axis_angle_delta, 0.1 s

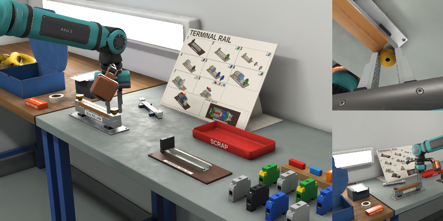R 532 -215 75, 0 0 -100, 42 -91 0, 25. Camera -1008 -910 635, 90 30 -32, 31 -95 -3

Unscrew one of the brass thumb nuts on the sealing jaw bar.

position: 0.0 0.0 0.0; rotation: 0.01 0.01 1.00 8.0; gripper: 0.0
